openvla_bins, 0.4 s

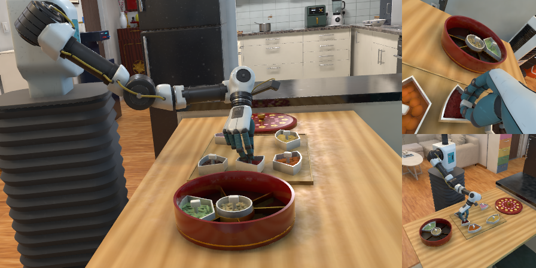R 137 57 1125, 23 95 21, -40 29 -87, 7, tips 15 36 124, 24 58 125, 6 59 125, -10 40 62, -21 39 56. Base. Camera 1215, -8 -96 -28

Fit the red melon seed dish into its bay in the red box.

124 87 116 128 128 128 0 128 128 128 128 128 128 128 128 128 128 128 126 128 128 126 128 128 128
